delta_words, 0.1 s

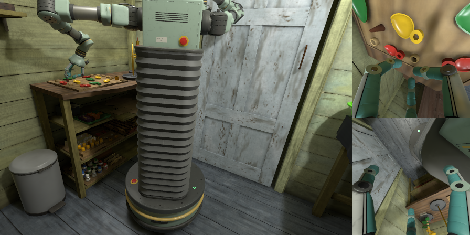R 135 -54 1229, 0 100 0, -100 0 7, 142, tips 0 -82 147, 71 41 147, -71 41 147. L -658 251 1170, -44 89 -12, 86 45 24, 34, tips 0 12 133, 27 -15 146, -27 -15 146. Base. Camera 1117, 2 39 92, 100 -6 0

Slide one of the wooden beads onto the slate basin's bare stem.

R right 0 tipaway 0i500500500 L right 1 down 8 away 1 open 1t500501499i500500500m500500500 B500500500
